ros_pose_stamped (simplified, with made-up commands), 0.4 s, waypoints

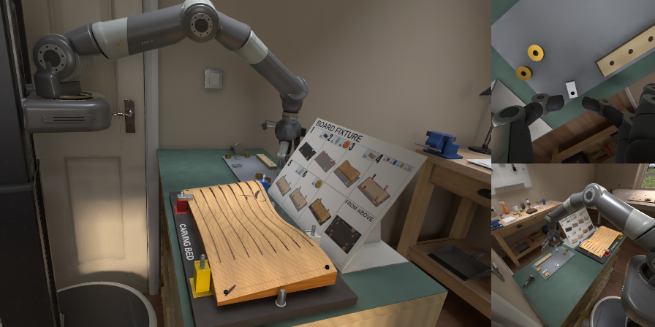R 758 -146 62, 4 5 -100, 75 66 6, 29, tips 0 -27 158, 30 122 159, 0 25 160, -30 125 157. Base. Camera 71 -995 407, 49 81 -32, 87 -49 9
pose: {position: {x: 0.7578, y: -0.1464, z: 0.0617}, orientation: {x: 0.409, y: 0.912, z: 0.029, w: 0.007}}
gripper: {position: 0.0286}
thumb: {thumb_x: 0.0000, thumb_y: -0.0270, thumb_z: 0.1578}
index: {index_x: 0.0303, index_y: 0.1225, index_z: 0.1591}
middle: {middle_x: 0.0000, middle_y: 0.0249, middle_z: 0.1604}
ring: {ring_x: -0.0303, ring_y: 0.1245, ring_z: 0.1572}
base: {forward: 0.0000, left: 0.0000, turn_left: 0.000}

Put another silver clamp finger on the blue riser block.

pose: {position: {x: 0.7602, y: -0.1470, z: 0.0495}, orientation: {x: 0.407, y: 0.913, z: 0.031, w: 0.013}}
gripper: {position: 0.0287}
thumb: {thumb_x: 0.0000, thumb_y: -0.0268, thumb_z: 0.1579}
index: {index_x: 0.0303, index_y: 0.1245, index_z: 0.1570}
middle: {middle_x: 0.0000, middle_y: 0.0254, middle_z: 0.1603}
ring: {ring_x: -0.0303, ring_y: 0.1246, ring_z: 0.1574}
base: {forward: 0.0001, left: 0.0000, turn_left: 0.000}
